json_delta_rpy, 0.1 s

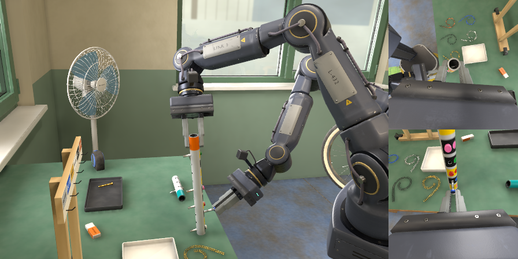R 429 257 74, 40 69 -60, 87 -50 0, 9. L 471 325 279, -44 35 -83, 74 66 -11, 25. Camera -32 913 582, 62 -72 -33, -75 -66 4

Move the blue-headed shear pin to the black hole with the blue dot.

{"right": {"position": {"x": 1.9, "y": 3.6, "z": -0.7}, "grip": 0.00}, "left": {"grip": 0.00}}
